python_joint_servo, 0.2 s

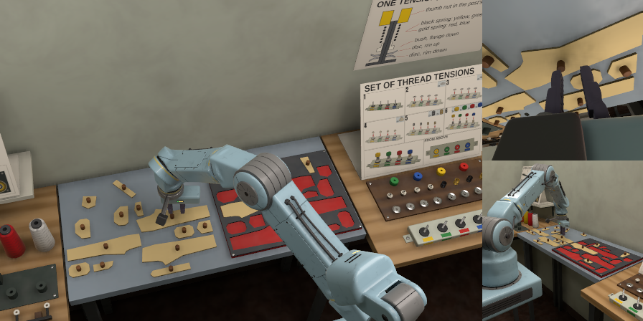R joints -27 59 7 71 -25 60 35, 611 325 44, 0 -1 -100, -27 -96 1, 21. Torso joints 540. Base. Camera -252 468 1343, 59 -23 -78, -30 -95 5
arm.servo_j([-0.467, 1.023, 0.131, 1.237, -0.432, 1.049, 0.619])
arm.gripper.move(0.021)
torso.move(0.540)
base.move(0.000, 0.000, 0.000)

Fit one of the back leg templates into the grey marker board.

arm.servo_j([-0.483, 1.048, 0.129, 1.197, -0.433, 1.061, 0.624])
